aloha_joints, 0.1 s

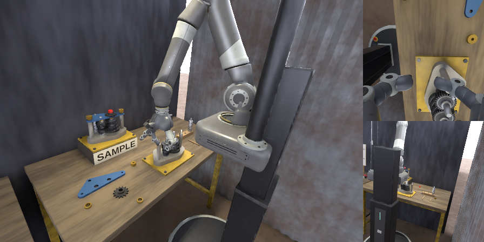R joints -15 21 16 142 -19 23 39, 329 165 166, -4 0 -100, 100 -3 -4, 34, tips 0 -30 158, 30 121 160, 0 28 160, -30 125 157. Torso joints 872. Base. Camera -159 665 589, 56 -74 -37, -77 -63 9
[-0.265, 0.368, 0.282, 2.486, -0.339, 0.403, 0.688, 0.22, 0.000, -0.030, 0.158, 0.030, 0.121, 0.160, 0.000, 0.028, 0.160, -0.030, 0.125, 0.157, 0.872, 0.000, 0.000, 0.000]

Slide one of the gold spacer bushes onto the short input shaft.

[-0.451, 0.434, 0.216, 2.463, -0.302, 0.325, 0.927, 0.22, 0.000, -0.029, 0.158, 0.030, 0.125, 0.157, 0.000, 0.028, 0.160, -0.030, 0.125, 0.157, 0.872, 0.000, 0.000, 0.000]
